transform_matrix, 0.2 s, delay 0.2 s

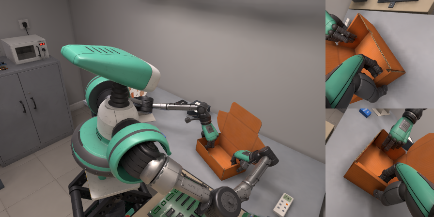R 558 -187 48, 6 6 -100, 0 100 6, 4, tips 16 37 124, 22 56 123, 6 56 123, -10 43 55, -22 42 51. L 531 30 34, 17 20 -97, -2 98 20, 15, tips 16 -27 123, 22 -58 122, 5 -57 121, -10 -44 56, -22 -42 51. Base. Camera -129 -663 843, 39 75 -54, 90 -44 5
right matrix: -0.998 -0.002 0.059 0.558 0.001 0.998 0.058 -0.187 -0.059 0.058 -0.997 0.048; gripper: 0.004; thumb: 0.016 0.037 0.124; index: 0.022 0.056 0.123; middle: 0.006 0.056 0.123; ring: -0.010 0.043 0.055; little: -0.022 0.042 0.051
left matrix: -0.986 -0.018 0.168 0.531 0.016 0.980 0.198 0.030 -0.168 0.198 -0.966 0.034; gripper: 0.015; thumb: 0.016 -0.027 0.123; index: 0.022 -0.058 0.122; middle: 0.005 -0.057 0.121; ring: -0.010 -0.044 0.056; little: -0.022 -0.042 0.051
base: 0.000 0.000 0.000

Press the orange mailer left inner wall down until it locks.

right matrix: -0.999 0.004 0.048 0.558 0.007 0.998 0.058 -0.187 -0.048 0.059 -0.997 0.045; gripper: 0.000; thumb: 0.019 0.064 0.112; index: 0.021 0.047 0.119; middle: 0.005 0.047 0.118; ring: -0.010 0.043 0.056; little: -0.021 0.042 0.051
left matrix: -0.990 -0.013 0.142 0.531 0.010 0.987 0.159 0.033 -0.142 0.159 -0.977 0.038; gripper: 0.000; thumb: 0.016 -0.041 0.121; index: 0.023 -0.059 0.123; middle: 0.006 -0.055 0.122; ring: -0.010 -0.041 0.060; little: -0.021 -0.040 0.055
base: 0.000 0.000 -0.001
